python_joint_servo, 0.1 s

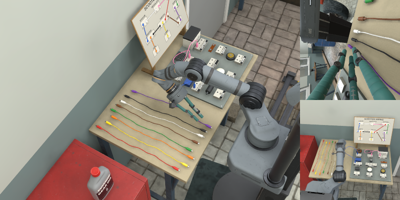R joints 47 -54 70 65 -33 123 -5, 395 -40 41, -81 6 -58, 35 85 -41, 24. Torso joints 772. Base. Camera 2 911 1653, 34 -46 -82, -85 -52 -6
arm.servo_j([0.813, -0.935, 1.222, 1.139, -0.581, 2.139, -0.083])
arm.gripper.move(0.024)
torso.move(0.772)
base.move(0.000, 0.000, 0.000)

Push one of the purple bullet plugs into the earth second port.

arm.servo_j([0.843, -0.975, 1.232, 1.149, -0.547, 2.088, -0.053])
